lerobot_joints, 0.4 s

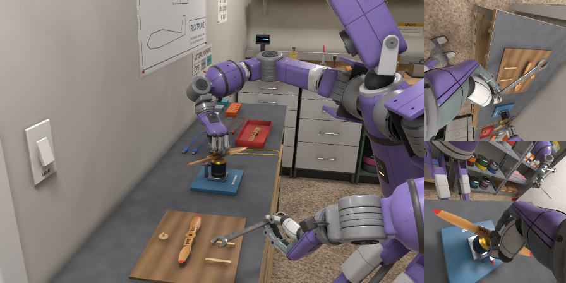R joints 130 58 -114 87 136 -78 -95, 463 -249 104, 0 0 -100, -41 91 0, 8, tips 18 31 106, 18 64 108, 6 43 74, -10 40 66. L joints 84 98 -74 122 -44 40 -69, 420 243 150, 43 -90 0, 0 0 100, 0, tips 16 -40 124, 24 -54 125, 6 -53 124, -10 -38 58. Torso joints 420. Base. Camera 623 916 583, -11 -93 -35, -99 12 1
{"right_j1.pos": 130.3, "right_j2.pos": 57.8, "right_j3.pos": -113.6, "right_j4.pos": 87.3, "right_j5.pos": 135.5, "right_j6.pos": -78.4, "right_j7.pos": -94.8, "right_grip.pos": 8, "right_thumb_x.pos": 17.9, "right_thumb_y.pos": 30.5, "right_thumb_z.pos": 106.2, "right_index_x.pos": 18.1, "right_index_y.pos": 63.7, "right_index_z.pos": 108.2, "right_middle_x.pos": 6.5, "right_middle_y.pos": 43.2, "right_middle_z.pos": 74.4, "right_ring_x.pos": -10.0, "right_ring_y.pos": 40.0, "right_ring_z.pos": 65.9, "left_j1.pos": 84.0, "left_j2.pos": 97.5, "left_j3.pos": -73.6, "left_j4.pos": 121.9, "left_j5.pos": -44.3, "left_j6.pos": 39.9, "left_j7.pos": -69.2, "left_grip.pos": 0, "left_thumb_x.pos": 16.2, "left_thumb_y.pos": -39.6, "left_thumb_z.pos": 124.1, "left_index_x.pos": 24.1, "left_index_y.pos": -53.8, "left_index_z.pos": 125.1, "left_middle_x.pos": 5.6, "left_middle_y.pos": -52.6, "left_middle_z.pos": 124.2, "left_ring_x.pos": -9.9, "left_ring_y.pos": -38.1, "left_ring_z.pos": 58.4, "t1.pos": 419.7, "forward.pos": 0.0, "left.pos": 0.0, "turn_left.pos": 0.0}

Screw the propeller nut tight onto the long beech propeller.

{"right_j1.pos": 128.0, "right_j2.pos": 43.0, "right_j3.pos": -112.3, "right_j4.pos": 78.4, "right_j5.pos": 127.3, "right_j6.pos": -103.1, "right_j7.pos": -133.6, "right_grip.pos": 8, "right_thumb_x.pos": 17.9, "right_thumb_y.pos": 30.4, "right_thumb_z.pos": 105.9, "right_index_x.pos": 18.1, "right_index_y.pos": 63.3, "right_index_z.pos": 108.1, "right_middle_x.pos": 6.5, "right_middle_y.pos": 43.2, "right_middle_z.pos": 74.5, "right_ring_x.pos": -9.9, "right_ring_y.pos": 40.0, "right_ring_z.pos": 65.8, "left_j1.pos": 84.1, "left_j2.pos": 97.7, "left_j3.pos": -73.5, "left_j4.pos": 122.0, "left_j5.pos": -44.2, "left_j6.pos": 39.9, "left_j7.pos": -69.2, "left_grip.pos": 0, "left_thumb_x.pos": 18.0, "left_thumb_y.pos": -64.2, "left_thumb_z.pos": 113.2, "left_index_x.pos": 20.7, "left_index_y.pos": -42.0, "left_index_z.pos": 120.1, "left_middle_x.pos": 5.1, "left_middle_y.pos": -41.7, "left_middle_z.pos": 118.1, "left_ring_x.pos": -9.9, "left_ring_y.pos": -38.0, "left_ring_z.pos": 58.4, "t1.pos": 418.6, "forward.pos": 0.0, "left.pos": -0.1, "turn_left.pos": 0.0}
